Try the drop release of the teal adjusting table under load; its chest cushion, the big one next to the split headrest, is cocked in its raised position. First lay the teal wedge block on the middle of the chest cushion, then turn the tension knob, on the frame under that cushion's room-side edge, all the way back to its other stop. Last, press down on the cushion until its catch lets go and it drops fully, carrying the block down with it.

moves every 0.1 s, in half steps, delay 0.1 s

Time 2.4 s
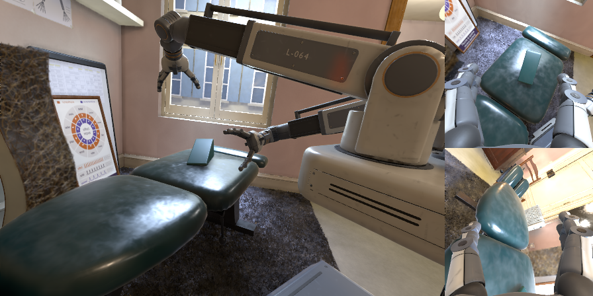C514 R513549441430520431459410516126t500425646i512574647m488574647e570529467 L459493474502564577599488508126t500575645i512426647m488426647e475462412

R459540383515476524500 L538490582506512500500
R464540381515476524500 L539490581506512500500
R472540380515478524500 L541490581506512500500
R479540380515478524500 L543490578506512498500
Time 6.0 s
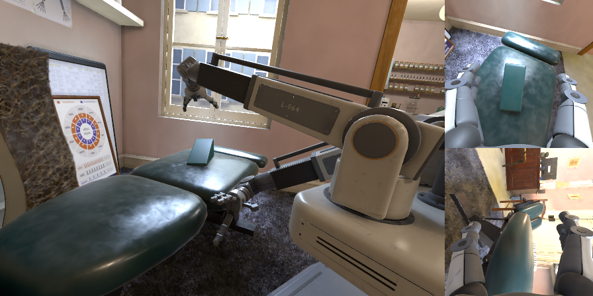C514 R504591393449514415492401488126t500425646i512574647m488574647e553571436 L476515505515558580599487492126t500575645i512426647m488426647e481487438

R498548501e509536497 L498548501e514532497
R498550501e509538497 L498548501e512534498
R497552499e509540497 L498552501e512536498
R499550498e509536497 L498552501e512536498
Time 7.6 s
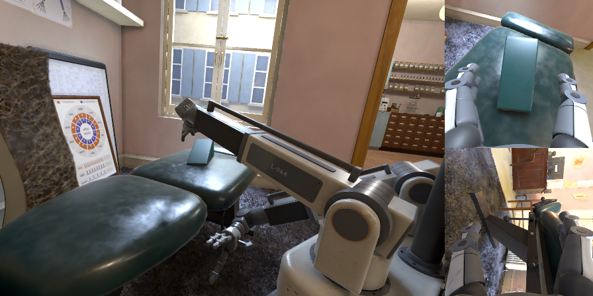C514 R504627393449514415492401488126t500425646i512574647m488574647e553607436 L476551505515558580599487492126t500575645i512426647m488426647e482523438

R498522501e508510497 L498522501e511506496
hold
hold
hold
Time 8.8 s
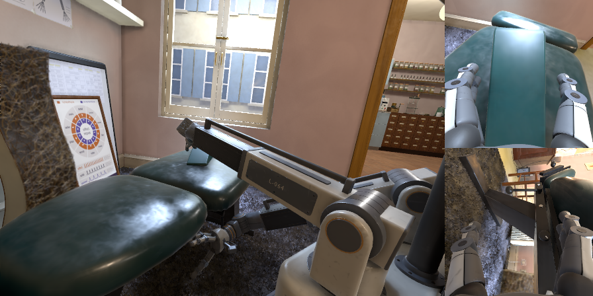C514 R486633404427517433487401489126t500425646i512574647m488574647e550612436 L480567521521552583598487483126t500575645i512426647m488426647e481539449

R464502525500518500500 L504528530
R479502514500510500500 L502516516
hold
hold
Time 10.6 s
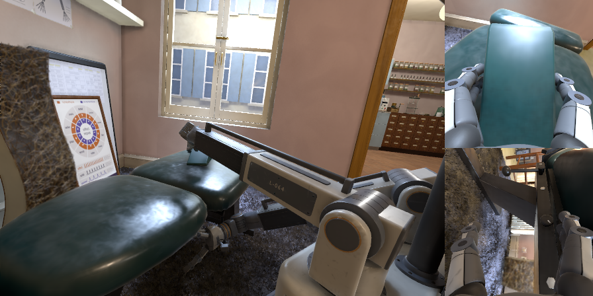C514 R480633409421517442486401490126t500425646i512574647m488574647e548612436 L481571526521552583598487484106t500562646i512439647m488439647e482544455

Lt500495500i500511500m500511500
L498504501t500500501i500501500m500501500
Lt500494502i500505501m500505501
Lt500486502i500510501m500510501
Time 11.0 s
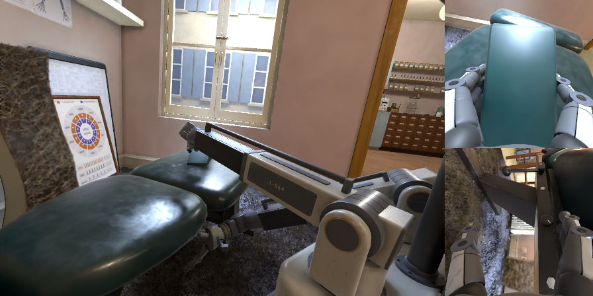C514 R480633409421517442486401490126t500425646i512574647m488574647e548612436 L481571526521552583598487484098t500561646i512445647m488445647e482544455

L496502499t500483502i500513501m500513501
L488488496500494500500t500483501i500517500m500517500
L475472490500488500500t500482500i500518500m500518500
L458448483500480500500
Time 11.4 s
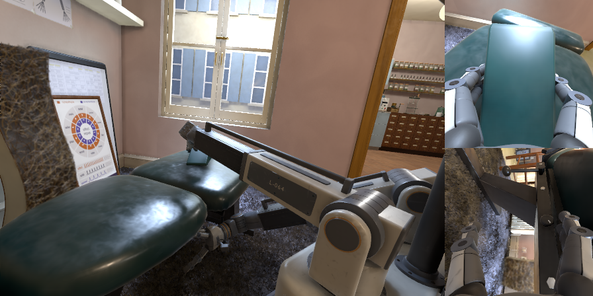C514 R480633409421517442486401490126t500425646i512574647m488574647e548612436 L480569525518552584598487486095t500558647i512446647m488445647e482543455

L442434474500472500500
L425434463501462502500
L413444452499456503500
L405464442499450503500
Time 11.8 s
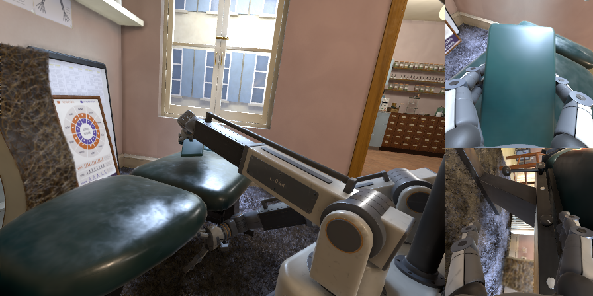C514 R480633409421517442486401490126t500425646i512574647m488574647e548611436 L467557520499552585599488508095t500558646i512446647m488446647e481533449

L405478434498448501500
L408490426498448501500
L411496421499448503500
L417502415499450503500
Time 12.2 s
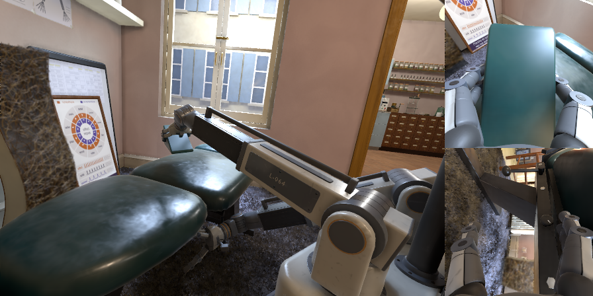C514 R480633409421517442486401490126t500425646i512574647m488574647e548611436 L447552506469553579590489543095t500558646i512446647m488446647e480527440

L424502410498450501500
L427502403498450501500
L434500403498452501500
L440500396498452501500
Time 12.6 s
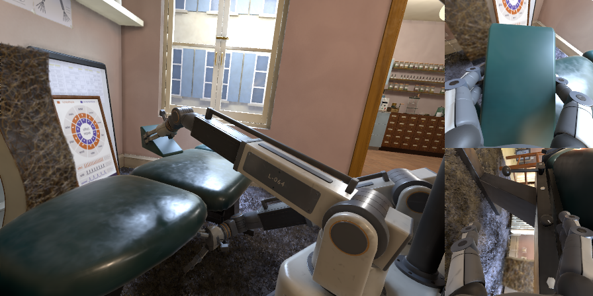C514 R480633409421517442486401490126t500425646i512574647m488574647e548611436 L431552487443553563570490571095t500558646i512446647m488446647e481527432

L447502393498452501500
L457502390498452501500
L461502389497452499500
L467502384496452499500
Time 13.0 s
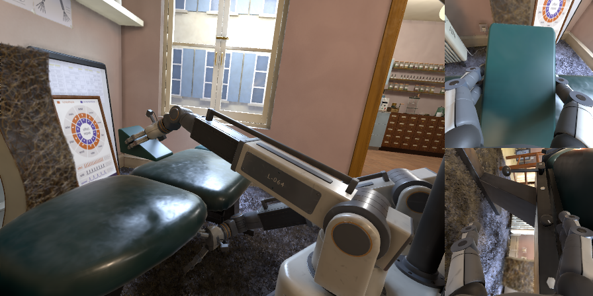C514 R480633409421517442486401490126t500425646i512574647m488574647e548612436 L420552464426553541543491590095t500558646i512446647m488446647e481527424

L476504383496454499500
L484504383497454499500
L490504383497452499500
L497504382497452499500
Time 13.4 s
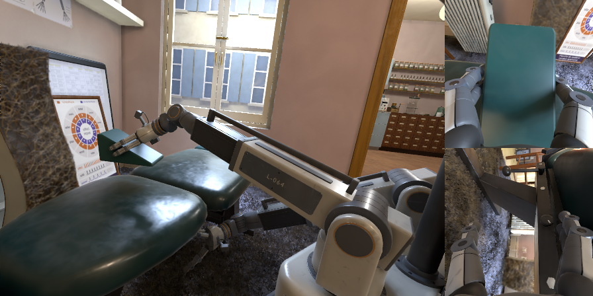C514 R480633409421517442486401490126t500425646i512574647m488574647e548612436 L415552440417554514512492599095t500558646i512446647m488446647e482527416

L504506380497452499500
L511508382497454499500
L518510383497454497500
L523522386497454497500
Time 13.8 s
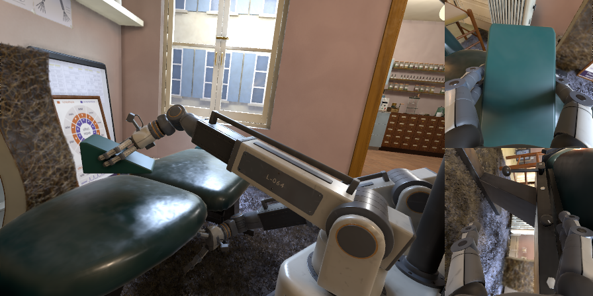C514 R480633409421517442486401490126t500425646i512574647m488574647e548612436 L416553415417554486479493598095t500558646i512446647m488446647e484528409

L528534393497456497500
L528548412499462498500
L523552433499470498500
L516548454499480498500
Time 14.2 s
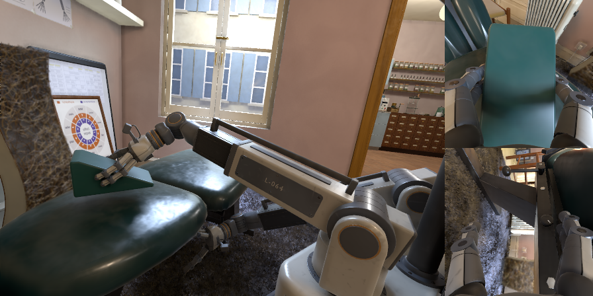C514 R480633409421517442486401490126t500425646i512574647m488574647e548612436 L422559394425554463452493588095t500558646i512446647m488446647e486532403

L511536471499486498500
L505518485
L501508497
L500502500499500498500
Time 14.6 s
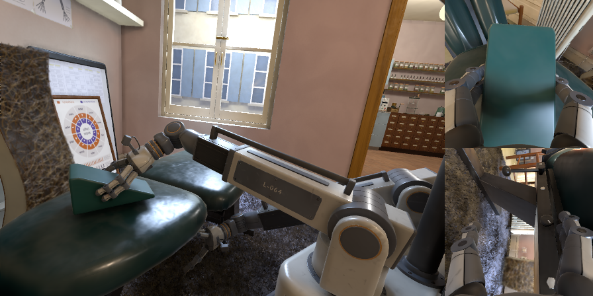C514 R480633409421517442486401490126t500425646i512574647m488574647e548612436 L424565388428555457445494583095t500558646i512446647m488446647e486538400

hold
hold
L499502503
L499506503
L501510504
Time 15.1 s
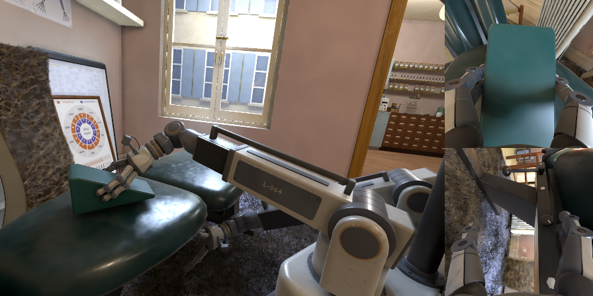C514 R480633409421517442486401490126t500425646i512574647m488574647e548612436 L424565388429555457445495583095t500558646i512446647m488446647e486538401

L501512502
L501512502
L500512500
L500512500
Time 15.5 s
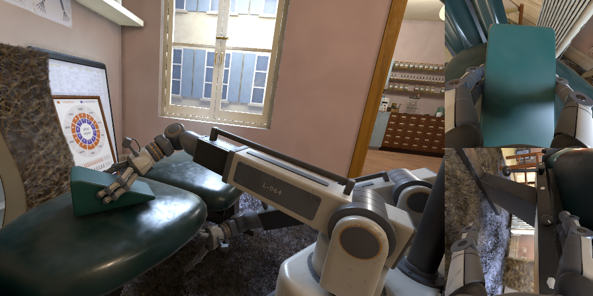C514 R480633409421517442486401490126t500425646i512574647m488574647e548612436 L424567388429555457445495583095t500558646i512446647m488446647e486539401

L498512501
L498502501
hold
hold
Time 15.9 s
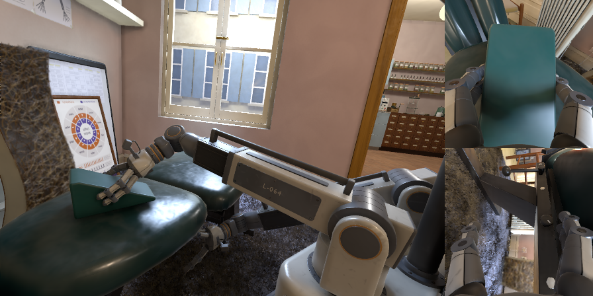C514 R480633409421517442486401490126t500425646i512574647m488574647e548612436 L424568388429555457445495583095t500558646i512446647m488446647e486540401

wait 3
Lt500483501i500516500m500516500
L498504501t500492501i500508500m500508500
Lt500501500i500499500m500499500
Lt500502500i500498500m500498500
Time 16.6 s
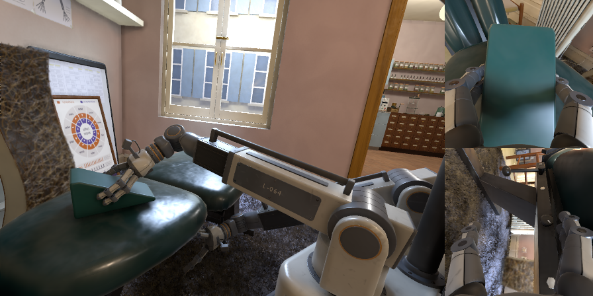C514 R480633409421517442486401490126t500425646i512574647m488574647e548612436 L424568388429555457445495583096t500558646i512445647m488445647e486540401

Lt500503500i500497500m500497500
Lt500503500i500497500m500497500
Lt500508500i500492500m500492500
Lt500511500i500484500m500484500
Lt500509501
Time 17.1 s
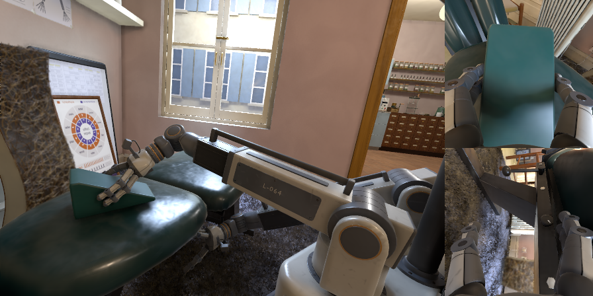C514 R480633409421517442486401490126t500425646i512574647m488574647e548612436 L424568388429555457445495583116t500568646i512435647m488434647e486540401

Lt500504501
Lt500504500
Lt500503499
hold
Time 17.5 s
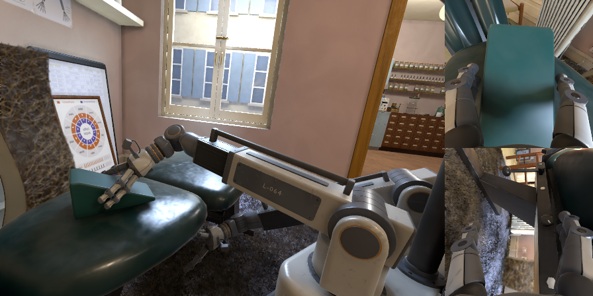C514 R480633409421517442486401490126t500425646i512574647m488574647e548612436 L424568388429555457445495583126t500573646i512426647m488426647e486540401

hold
R489504504500504500500 L512488509
R477504508502508499500 L526470518
R475504507501508497500 L542450528
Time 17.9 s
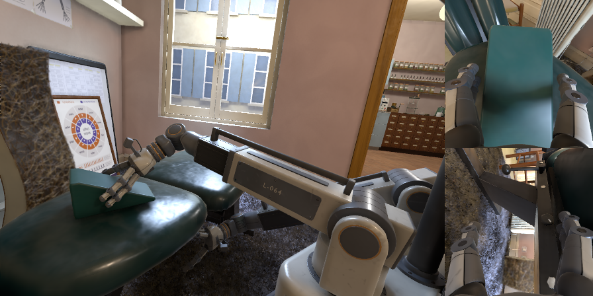C514 R479633409420517443486401490126t500425646i512574647m488574647e547612436 L426566389429555457445495583126t500575645i512426647m488426647e487539401

R480506503501506497500 L547442530
L544446529
R496504501500502500500 L533458522
L517478513
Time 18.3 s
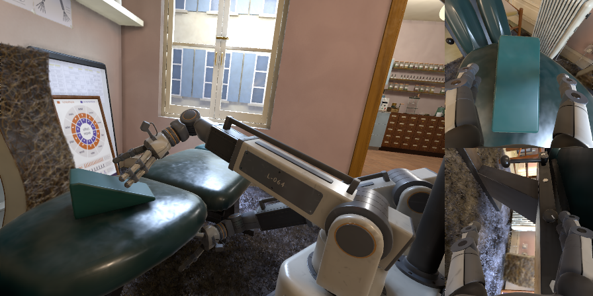C514 R476633410418518446485402490126t500425646i512574647m488574647e545611435 L435554395429555457445494584126t500575645i512426647m488426647e494530405

hold
L498504501
hold
R499504498 L499504503t500496500i500504500m500504500
R497512492503500497500 L503508509501500497500t500488500i500512500m500512500
R495520485506500492500 L511512519502502493500t500488500m500512500
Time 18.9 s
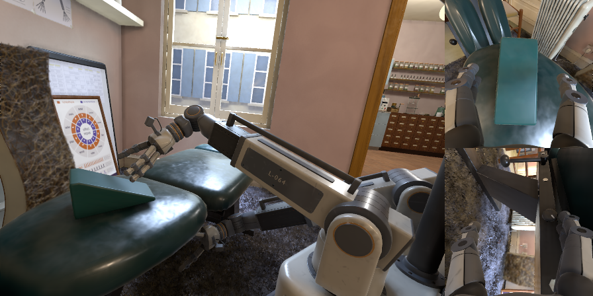C514 R476633410418518446485402490126t500425646i512574647m488574647e545612434 L437552396429555457445495583126t500574646i512427647m488427647e496527407

R495526485505500490500 L520518533504504488500t500490500i500511500m500511500
R496524489505500490500 L526520544505504485500t500493500i500511500m500511500
R495524487506500492500 L527522548507504483500t500494500i500511500m500511500
R494520483506498494500m500492504 L527522548507504483500t500495500i500511500m500511500
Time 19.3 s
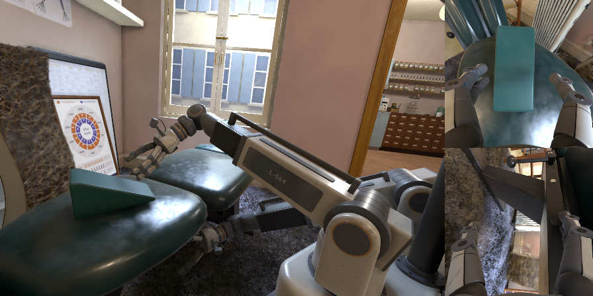C514 R475637408419524447480403488126t500425646i512574647m488581644e544612432 L441555402432561459447496584101t500560646i512442647m488442647e498527411

R493518479506498494500m500488506 L529524547507506483500t500494500i500511500m500511500
R492514477m500483508 L529524547507506485500t500493500i500511500m500511500
R489512474508496493500m500479509 L527526548507506485500t500492500i500510500m500510500
R486512473m500475510 L527528546507504483500t500491500i500505500m500505500
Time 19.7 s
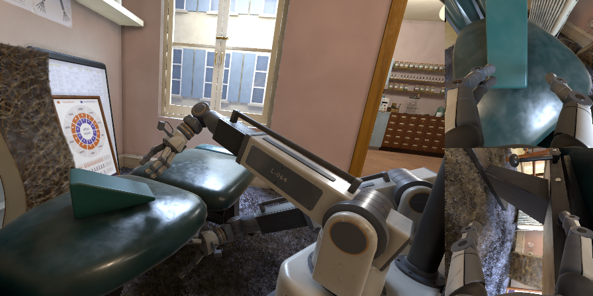C514 R475639407418525448478403488126t500425645i512574647m488588640e545613431 L448559412438570465449498586081t500553646i512455647m488455647e500525416

R486512471m500472511 L526532544507504483500t500491500i500504500m500503500
R484510467m500469512 L525538540507504485500t500491500
R484510466m500466513 L518548532507504489500t500500499i500504499m500505499
R483510464512492492500m500463513 L512554523504502492500t500498500i500501500m500501500
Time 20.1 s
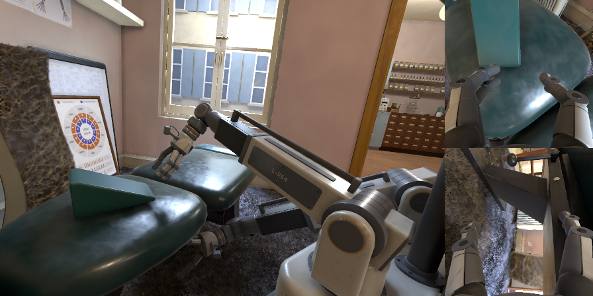C514 R474639407417523449479403491126t500425645i512574647m488588639e544614431 L454565421445578470452500588064t500543646i512461647m488461647e501526421

R483510464513492493500m500460514 L507552514502502493500t500496500i500503500m500503500
R480508462m500458514 L503544508t500489499i500506499m500506499
R480506461516494492500m500456514 L499534503t500499500i500500499m500501500
R479508459516494492500i500504499m500455513 L498524501t500501500i500497500m500497500
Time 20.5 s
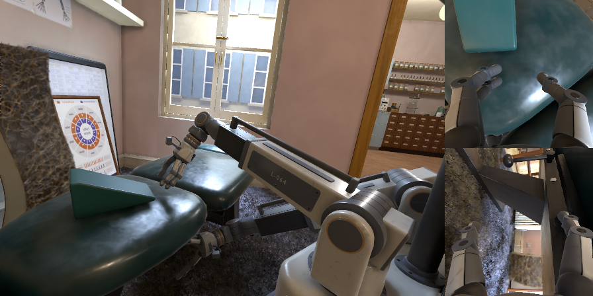C514 R473638406417520448481402493126t500425645i512571647m488585641e543614430 L456574425448581472453500588056t500538646i512465647m488465647e501532423

R484514466m500452513 L498516501
Ri500501500m500449514 Lm500497500
R494520489509496490500m500446513 L498504501
Ri500499500m500449511
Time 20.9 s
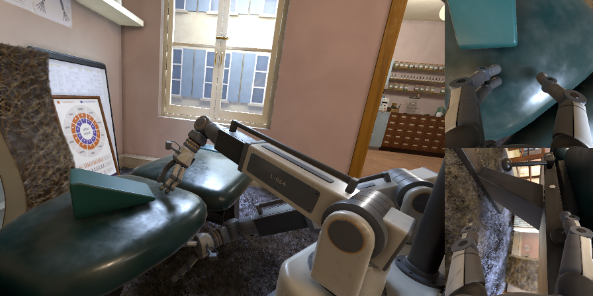C514 R471636400418522447482402488126t500425646i512575647m488582643e541612426 L456577425448581472453500588059t500539646i512462646m488462647e501535423

R496522501m500450510 L499504503
R496522501m500451510 L498504501
R499518498498502494500m500451509
R506514492497500497500
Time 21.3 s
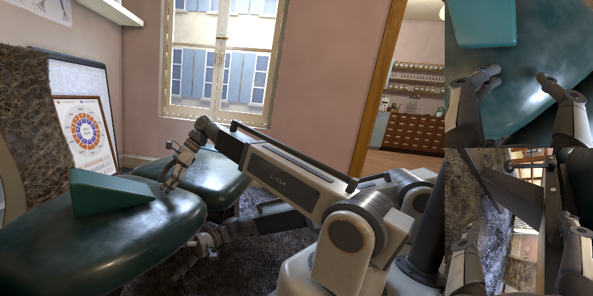C514 R471635400419524447481403485126t500425646i512574647m488578644e541611426 L456577425448581472453500588059t500539646i512462646m488462646e501535423

R522510490495492498500
R540498492493486498500m500472502
R554494496496480499500m500524497
R555500500498482501500m500537495 L498504501
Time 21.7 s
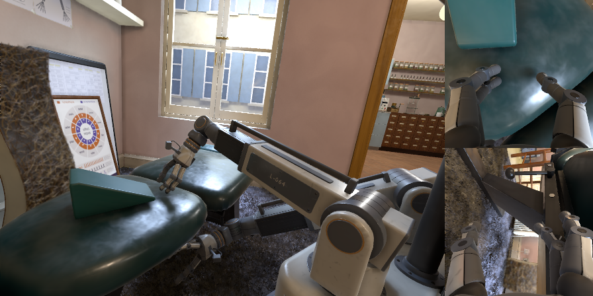C514 R475636398421522443482403486111t500425646i512574647m488533653e543611427 L456577425448581472453500588059t500539646i512462646m488462646e501534423

R535504503498488501500m500536493
Rm500520494
R500504500499498498500m500510497
hold
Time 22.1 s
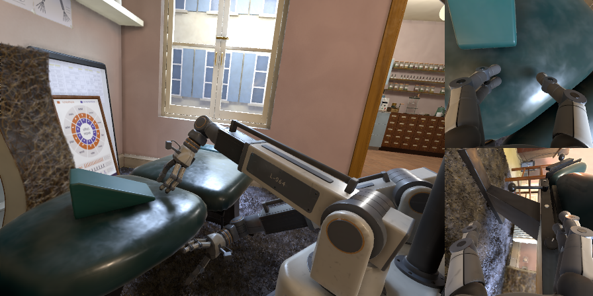C514 R483635398426521436484402486126t500425646i512574647m488570648e548611430 L456577425448581472453500588059t500539646i512462646m488462646e501534423

hold
hold
L498510501
L498514501
L498516501
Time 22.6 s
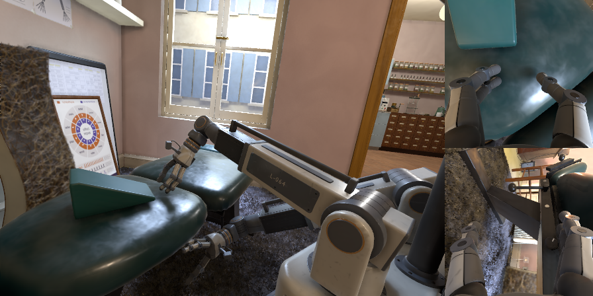C514 R483635398427522436484402486126t500425645i512574647m488574647e547611430 L456577425448581472453500588059t500539646i512462646m488462646e501535423

L500516500
L498504501
hold
hold
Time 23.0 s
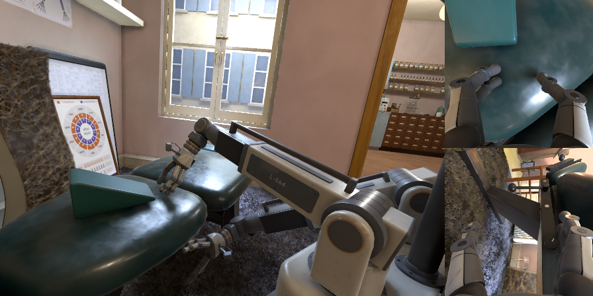C514 R483635398427522436484402486126t500425645i512574647m488574647e547611430 L456579425448581472453501588059t500539646i512462646m488462646e502536423

hold
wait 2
L500506500
L500512500
L498518501
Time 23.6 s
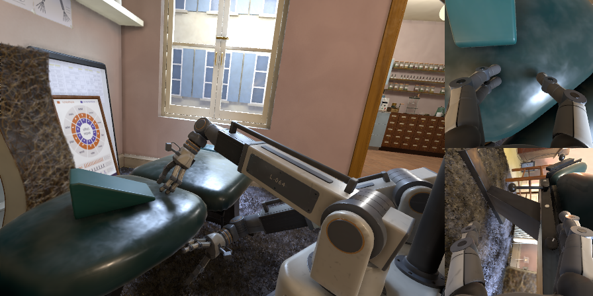C514 R483635398427522436484402486126t500425645i512574647m488574647e547611430 L456578425448581472453500588059t500539646i512462646m488462646e502536423

L498524501
L498530501m500499501
L498534501m500499502
L499536503m500499503
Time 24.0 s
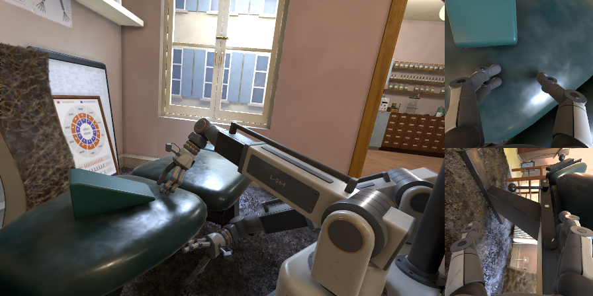C514 R483635398427522436484402486126t500425645i512574647m488574647e547611430 L456580425448580471453502588059t500539646i512462646m488463645e501537423

L497520499
hold
hold
R508502497497496499500 L498496501t500509500i500492500m500491501
R518502496497492499500 L499470503t500517500i500483500m500479501
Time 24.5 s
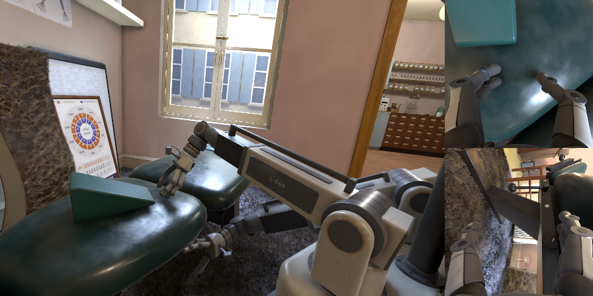C514 R483635398427522435484402486126t500425645i512574647m488574647e547611430 L456582425449581471453502588060t500539646i512462647m488462646e501539424

R531498493496488501500 L505432502t500522500i500476500m500471499
R539494490497486503500 L515408507t500527499i500476500m500478499
R545494488495484504500 L526400514t500521500i500482501m500485500
R545494490495484504500 L534404518i500489500m500490500
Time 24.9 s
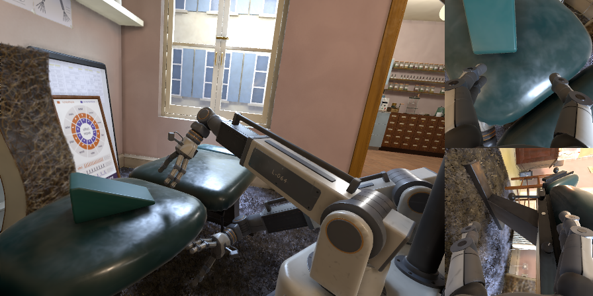C514 R492634396433518428486402487126t500425645i512574647m488574647e551611432 L459564426448581472453500588120t500570646i512433647m488432647e504524424

R538496493495484504500 L534420518t500505500i500493499
R528496494497488503500 L527440516
R516500497 L514468510
R506502498498498501500 Li500499500
